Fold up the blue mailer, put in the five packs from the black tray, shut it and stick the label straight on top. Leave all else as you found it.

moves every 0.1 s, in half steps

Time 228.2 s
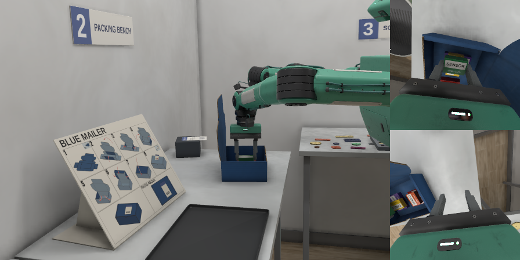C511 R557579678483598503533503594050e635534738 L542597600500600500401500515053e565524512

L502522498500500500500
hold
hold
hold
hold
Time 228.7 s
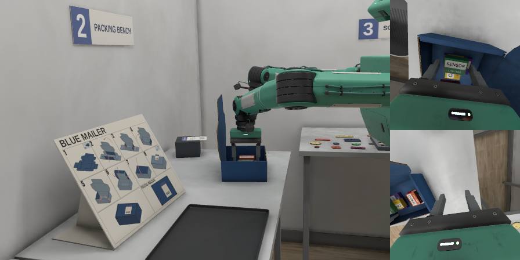C511 R557579677483598503533503594050e636534738 L542601600500600500401500515073e565525512

hold
hold
L500498496
hold
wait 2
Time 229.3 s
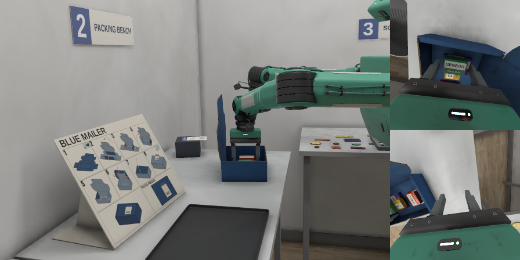C511 R557579677483598503533503594050e636534738 L542601600500600500401500515073e565525512

R482496492494474512500 L502454498
R462496488488446526500 L502412492502504500477
R456494486486434530500 L498416472506522502500
R458492484486434530500e524506510 L490450448510540504500
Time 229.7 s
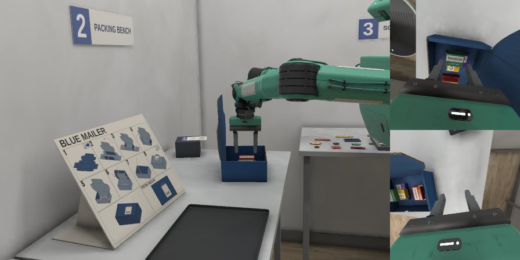C511 R551579676470595488501513599050e640536740 L542588598499600502402499522050e566519507

R456492482484434532500 L482470422516560506500e520498408
R458492482484434532500 L480478408520572506500
R462492484486434530500 L480480402522578506500
R462494484486434530500 L478482402524572504500
